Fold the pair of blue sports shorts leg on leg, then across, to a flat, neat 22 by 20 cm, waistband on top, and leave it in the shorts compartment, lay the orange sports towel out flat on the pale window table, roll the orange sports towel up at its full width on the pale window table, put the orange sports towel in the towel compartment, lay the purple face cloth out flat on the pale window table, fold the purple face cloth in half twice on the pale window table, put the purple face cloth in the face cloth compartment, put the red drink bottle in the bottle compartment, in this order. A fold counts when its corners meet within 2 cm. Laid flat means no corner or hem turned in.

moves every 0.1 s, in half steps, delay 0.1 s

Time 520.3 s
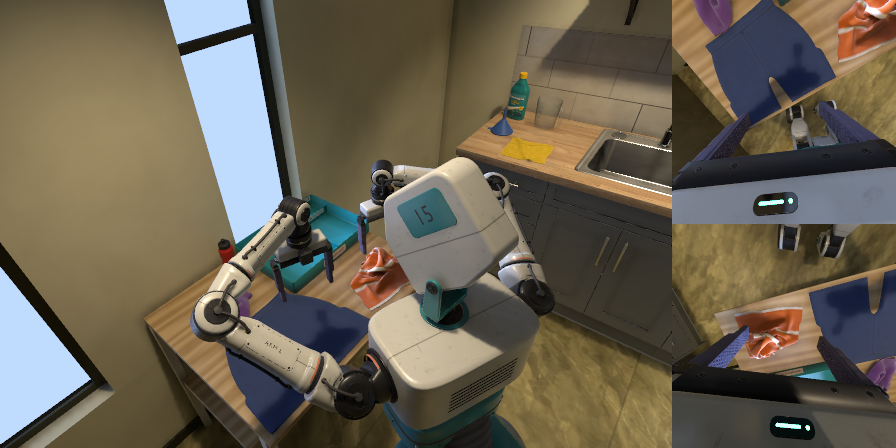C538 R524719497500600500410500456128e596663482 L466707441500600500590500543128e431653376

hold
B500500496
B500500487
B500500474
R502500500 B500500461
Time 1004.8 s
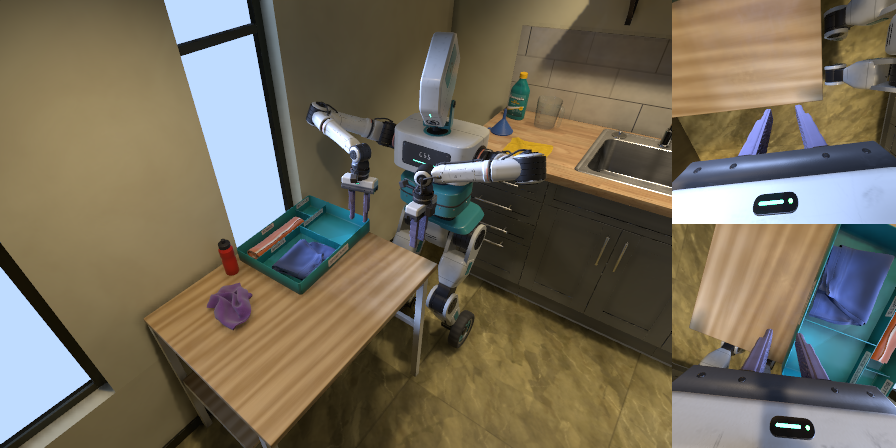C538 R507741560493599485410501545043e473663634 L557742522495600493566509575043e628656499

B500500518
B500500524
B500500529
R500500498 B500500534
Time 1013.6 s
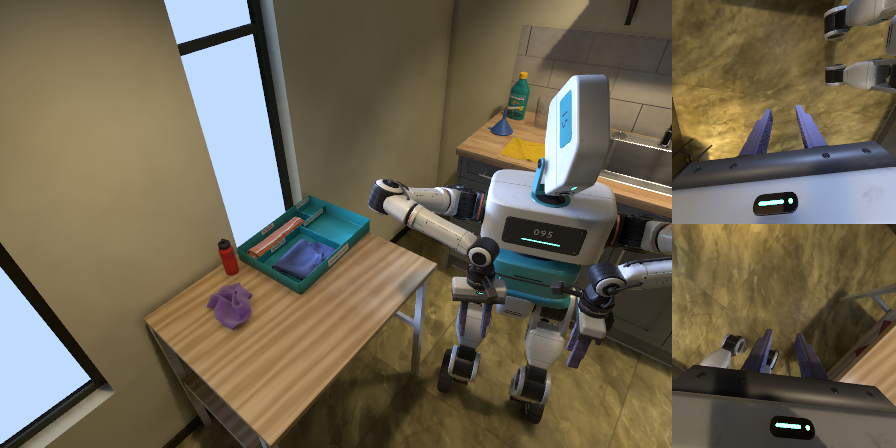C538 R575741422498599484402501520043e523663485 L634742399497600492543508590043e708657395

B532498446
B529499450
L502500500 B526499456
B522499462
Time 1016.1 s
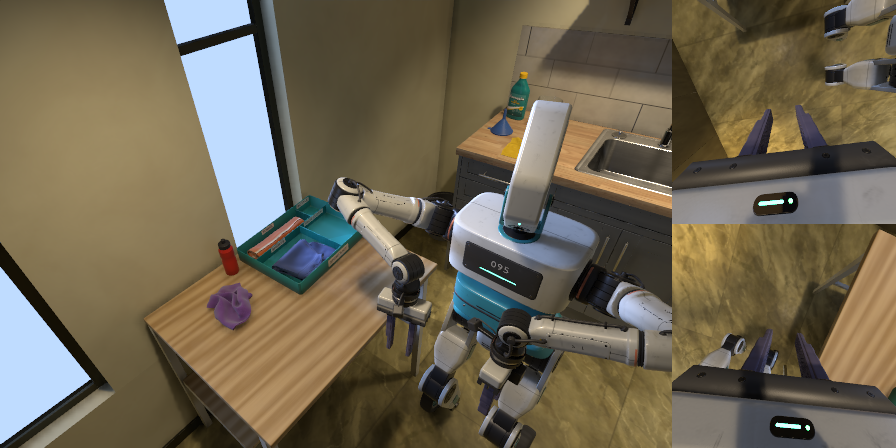C538 R524741411492599485413501549043e494663486 L573742371494600493570509571043e642657343

B564500492
B566500492
B568499492
B568499492
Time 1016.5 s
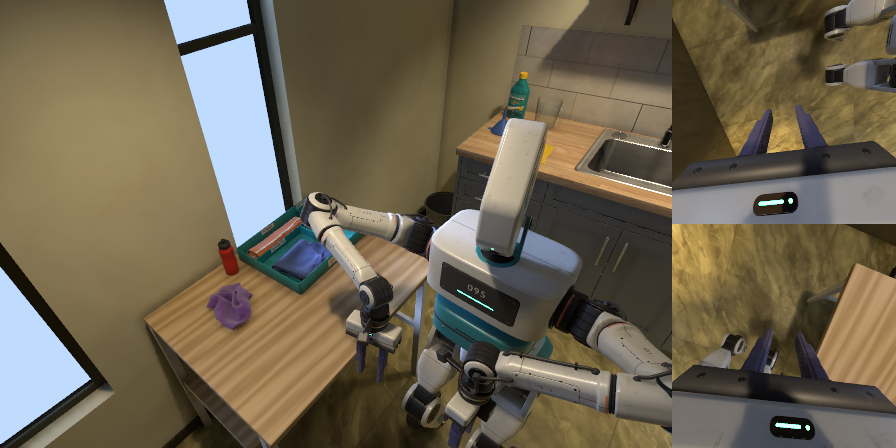C538 R503741393492599485414501551043e475663469 L550742352494600494571509570043e619657322

B568500492
B566500492
B563499492
B559499492
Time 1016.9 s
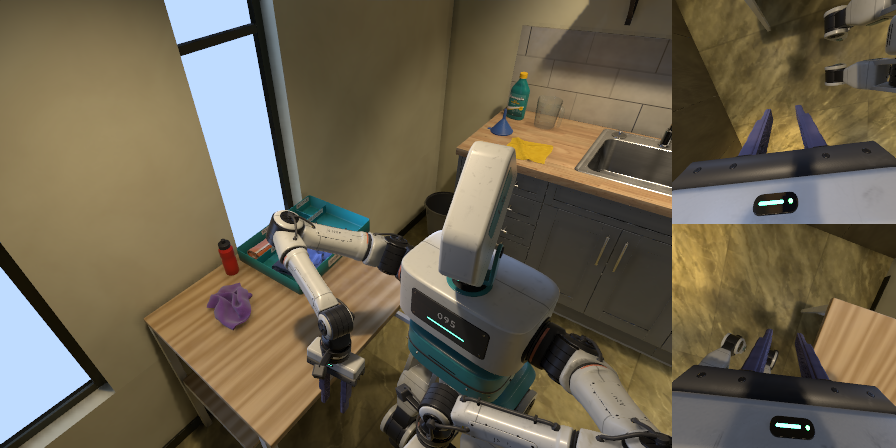C538 R480741374492599486415501553043e454663451 L526742332494600494573509568043e594657301

B554500493
B548500494
B541500495
B534500496
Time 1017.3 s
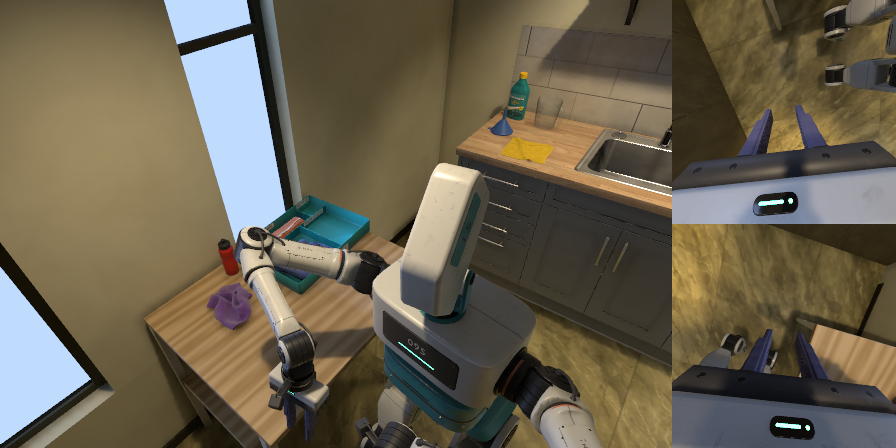C538 R461741360492599486417501555043e436663438 L506742316494600494574509566043e573657284

B527500497
B519500498
B510500499
B503500498
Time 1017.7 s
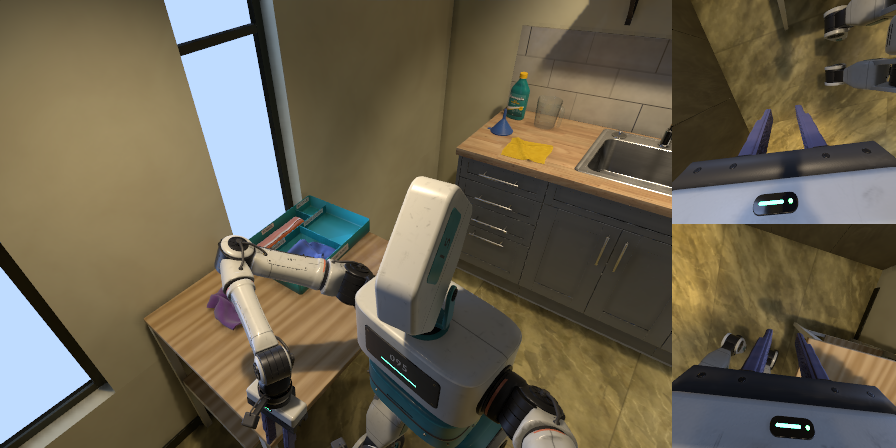C538 R451741352492599486417501556043e427663430 L496742309494600494575508565043e563657276

B500500494
B501500487
B502500479
B502500472
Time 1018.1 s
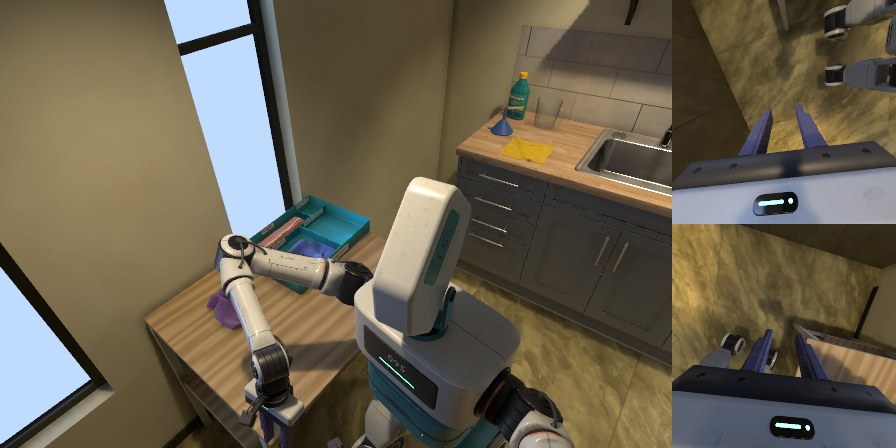C538 R450741354491599486418501558043e427663432 L494742309493600494576509564043e560657275

R500500502 B503500466
L500500502 B504500460
B504500453
B504499447
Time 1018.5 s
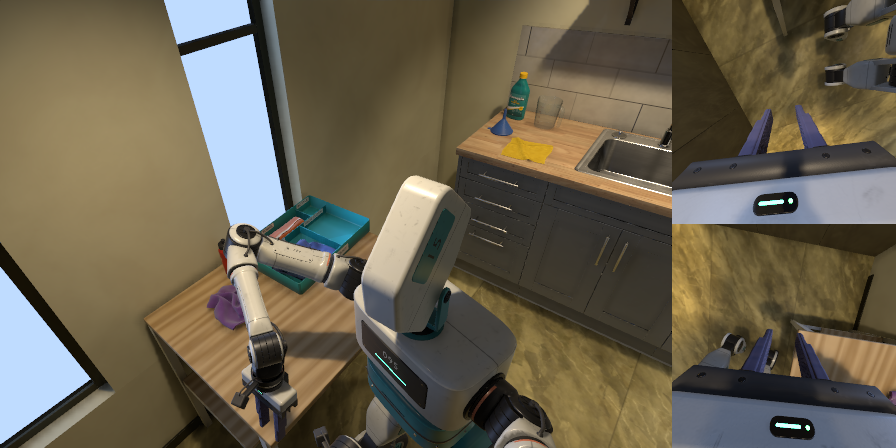C538 R445741364490599487425501566043e431663444 L484742315493600495583509556043e546657273

B504499442
R500500502 B504500438
B505500433
L500500500 B505500429
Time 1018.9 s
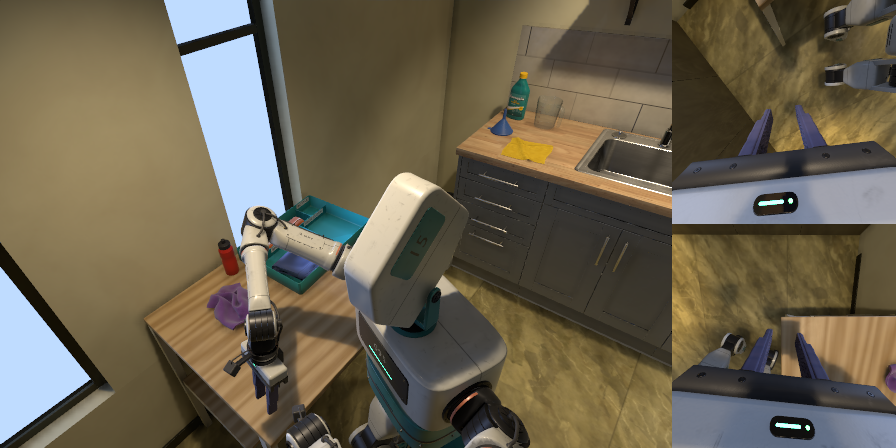C538 R439741381488599489438501578043e440663463 L469742326492600496591509540043e523657274

B505500426
B506499423
B506499420
B506500419
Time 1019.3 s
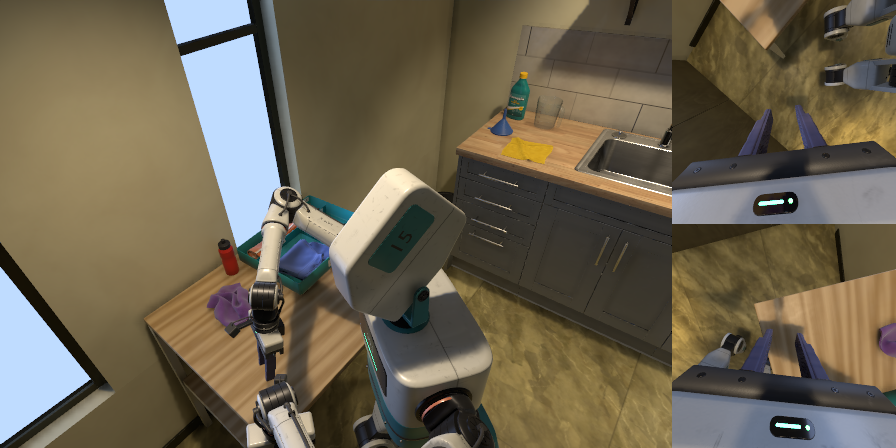C538 R437741405485599492457501590043e456663484 L453742344492600498598509518043e494657282

B506500419
B506499418
B506499418
L500500502 B506500419
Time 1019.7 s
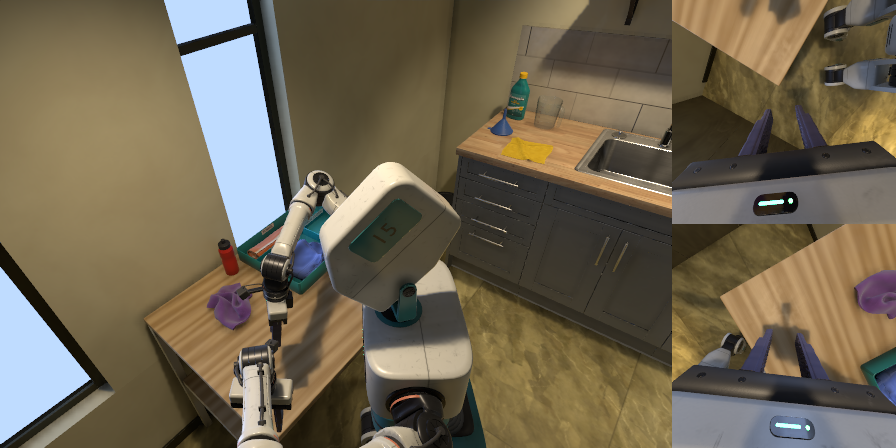C538 R441741431484599496481501598043e480663503 L441742368491600500599509493043e465657297

B506500422
B505500424
B505499426
B505499430
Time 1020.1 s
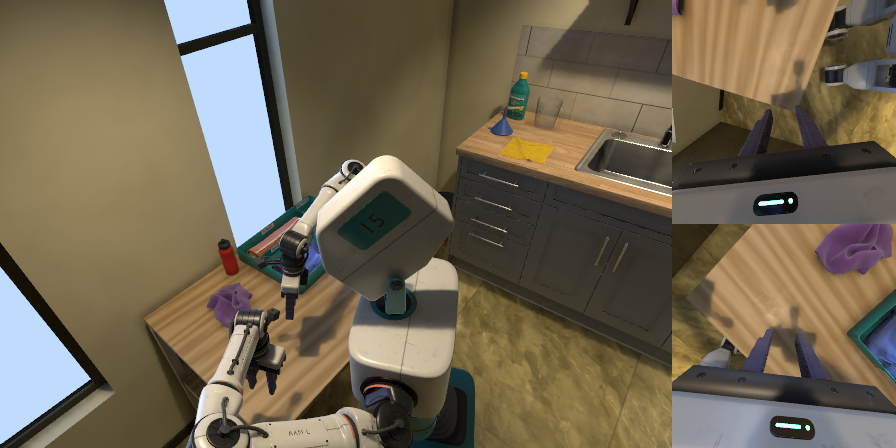C538 R451741454483599500506501600043e506663514 L436742393492600502595509469043e442657319

B505500434
B505500438
B504500443
B503500449
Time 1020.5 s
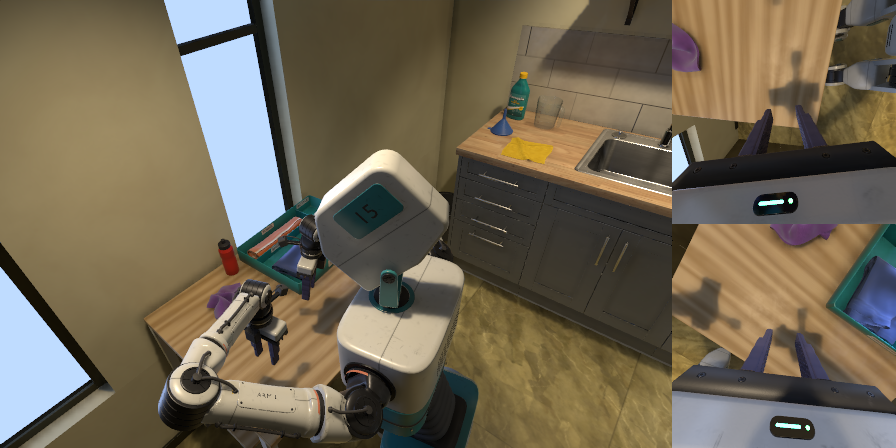C538 R463741471484599503526501596043e530663519 L436742415492600504586509450043e426657341

B503500455
L500498498 B503500462
R498500500 B503500468
B502500474
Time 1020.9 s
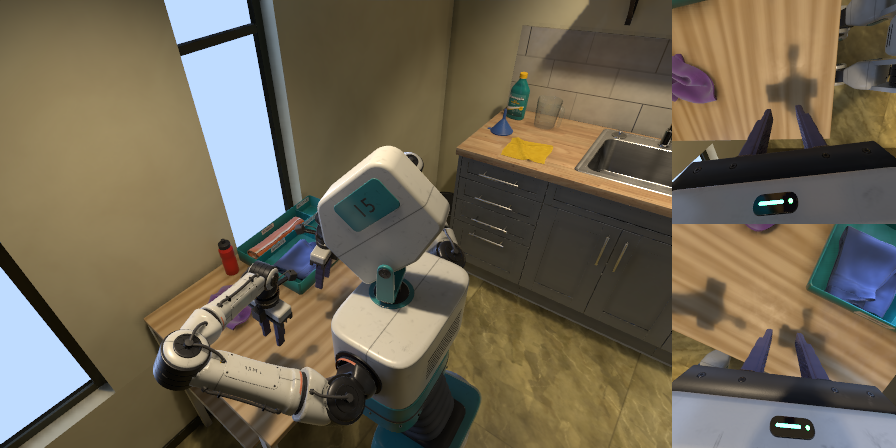C538 R474741481484599506540501592043e546663519 L439742429493600505578509438043e419657357

B501500481
L499500498 B501500489
hold
R498500500
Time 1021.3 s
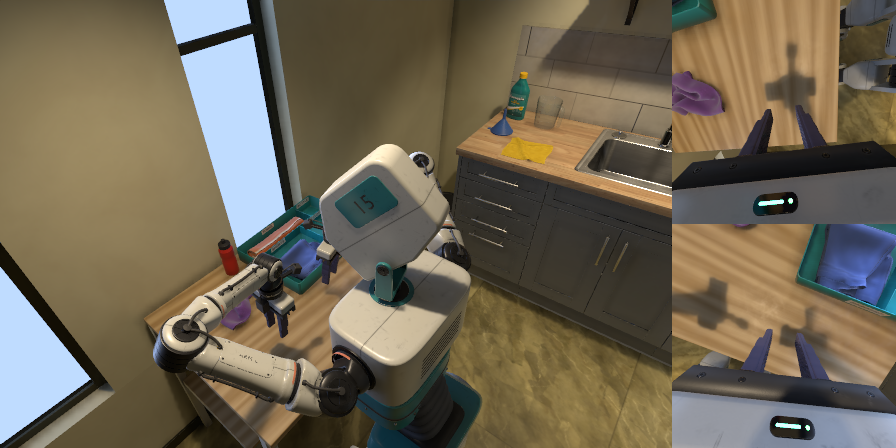C538 R479741485485599507545501589043e553663518 L441742435493600506574509434043e416657365

hold
hold
hold
R470502516501498504500 L473506512
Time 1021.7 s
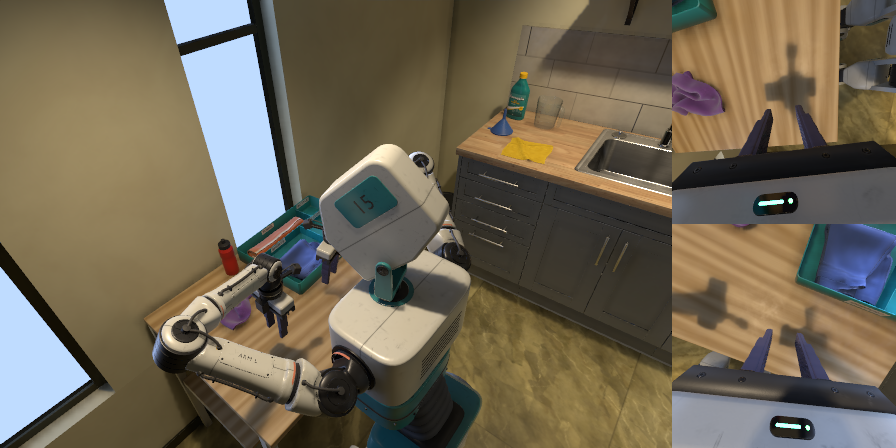C538 R479741485485599507545501589043e553663518 L441742435493600506574509434043e416657365

R438504529504496509500 L445510524
R427510532506494510500 L436514528500500500500
R429510531506494510500 L438514527
R432512527504494509500 L441514525501500502500e496512509
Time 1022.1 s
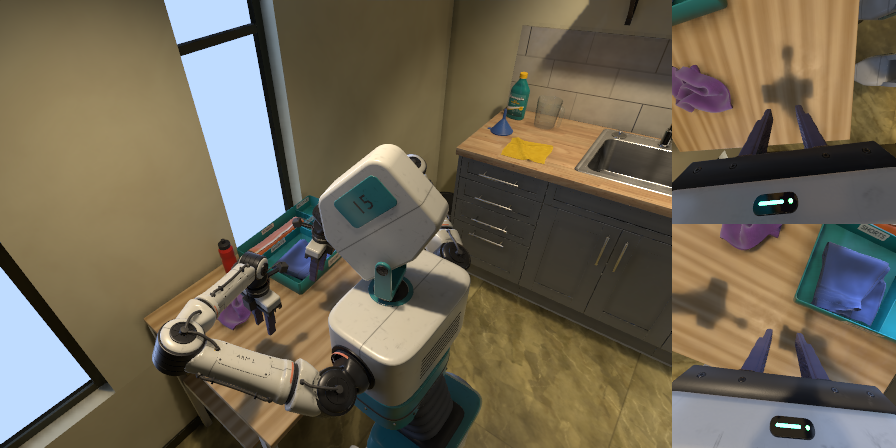C538 R466742491479597509542500591043e548665518 L429744440494600506574509434043e414660366

R431514525504494511500 L445516526e497510512
R430516527506494512500 L447516527e495514513
R431516523506496512500 L449518525501498502500e494516515
R430516521506496512500 L451518526503498503500e494516515
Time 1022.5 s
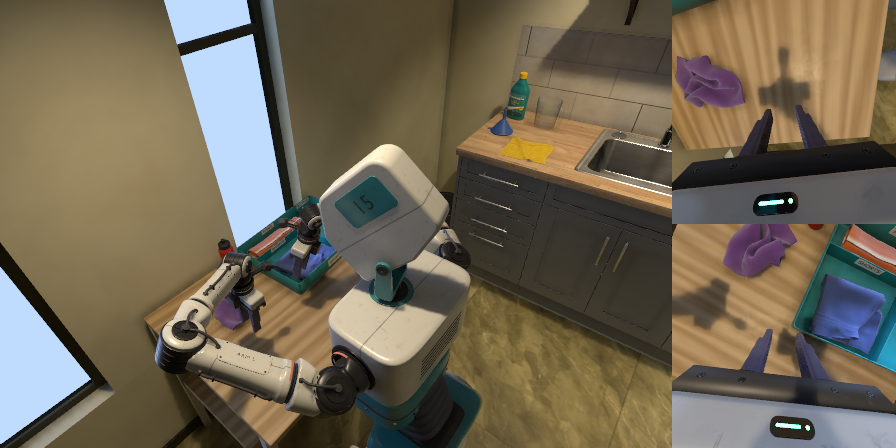C538 R451745497472595511538500592043e539669517 L417748446493600506574509434043e413664369

R432518519506496512500 L453520524e495518513
R432524517506496512500 L456522523501500502500e496518518
R432526517505498513500 L458522523501500502500e498518518
R431530515505498513500 L460524524503500503500e498518518
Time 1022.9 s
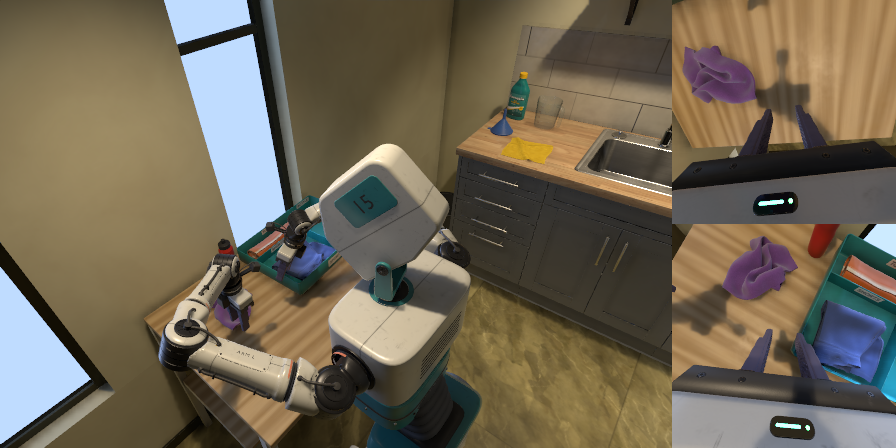C538 R435750501464592514536500593043e531673515 L407752451492599507575511434043e412668373

R431534513504498511500 L462526522
R432534511504498511500 L464526522503500503500
R438534510504496511500 L466526521
R462522506504498509500 L481516512501500502500
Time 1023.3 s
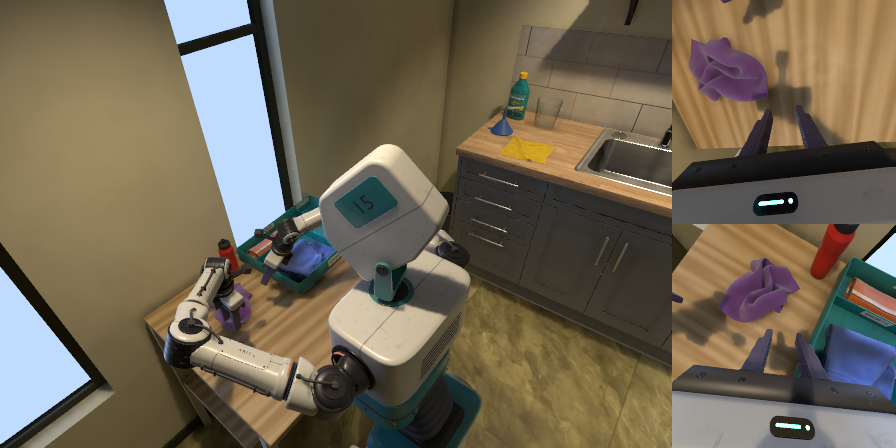C538 R420758504457589516534500594043e521680512 L398758456490599509574513434043e411672377

hold
hold
hold
R514498503497500495500 L498502526500500500495
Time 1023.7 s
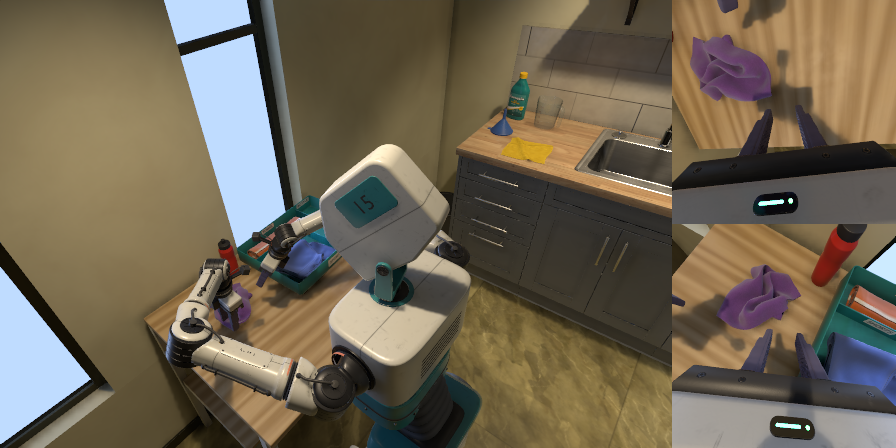C538 R417759504454587517534500594043e519682510 L397759457490599509574514434043e411674378

R527494506494502488500 L497504551498500500488
R536494506494502488500 L499508557
R538494505494502488497 L498510553499500498482
R539494501495502487500e511486505 L497512547
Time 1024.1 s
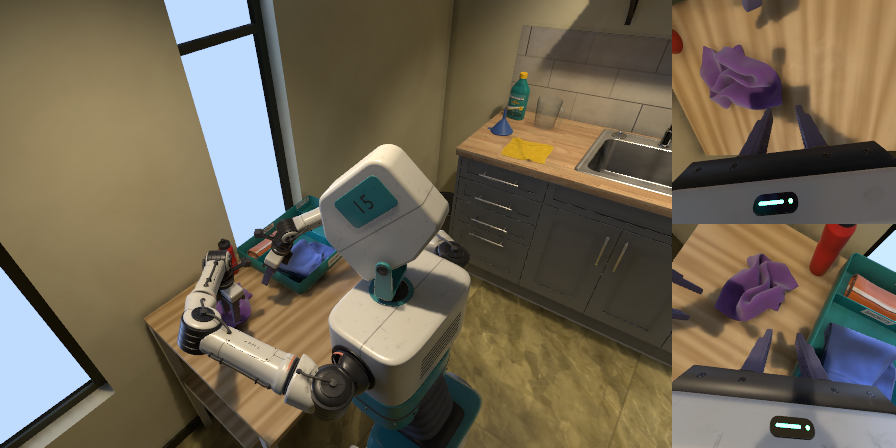C538 R423759505461591514535501594043e521681512 L397761467491599508574512434038e414677388

R537494498495502487500e510484502 L500514543500500500493
R541494499495504487500 L501516539500500500500
R543494500495504487500 L500520535
R545494494493504484500 L501526533498500500500
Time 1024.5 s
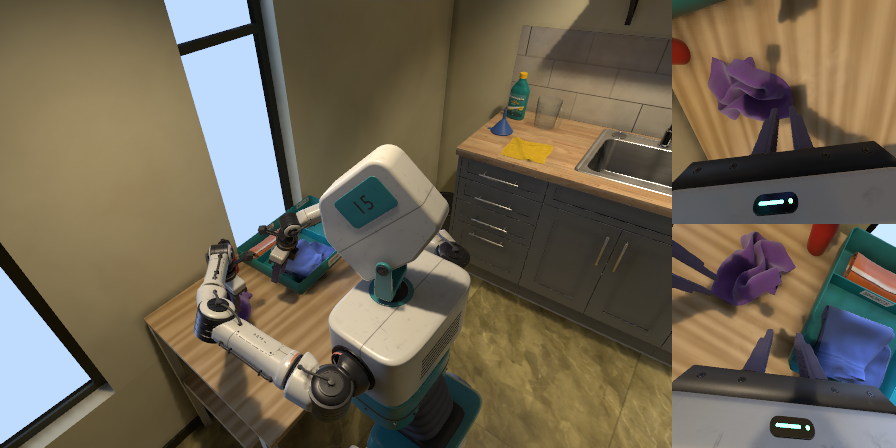C538 R432757505470595511537501593040e524678513 L397764476492599507575511434020e418682399

R547494490492504482500 L503532531499500498500
R545494490494504482500 L503538523
R540496489493502484500 L501542513500500500500e515524524
R532498487493502484500 L501546506498500500500
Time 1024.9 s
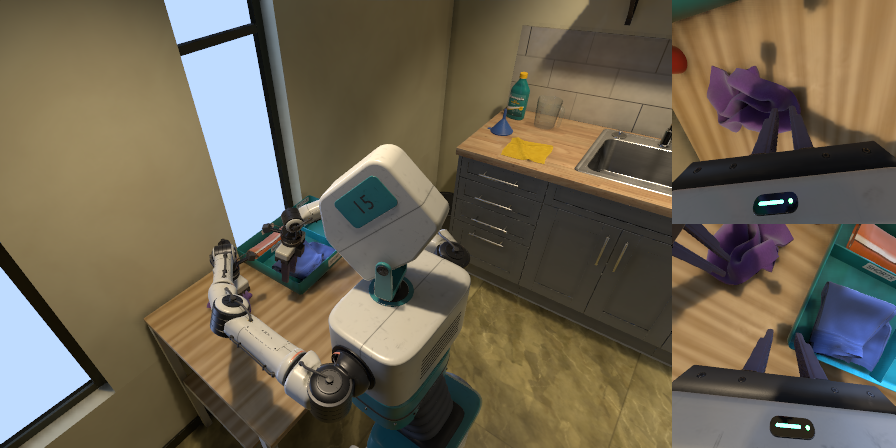C538 R442756503482598507539500592040e526676514 L397772482494600506575508434020e423690407

R525500491495500487500 L501544504
R512500494 L500530500500500498500
R503500497499500498500
R500500498 L500500500500500500500
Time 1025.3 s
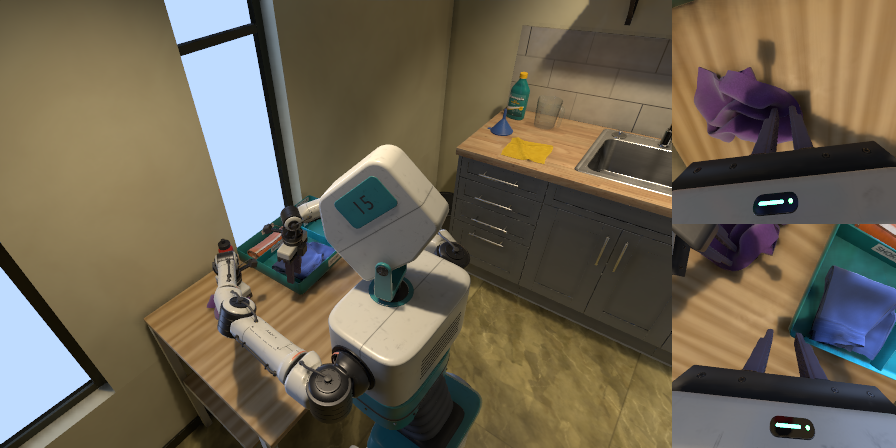C538 R446755502490599504540500592040e526676514 L397779483495600505575507434020e426695410

hold
hold
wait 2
L498502500
L498504500
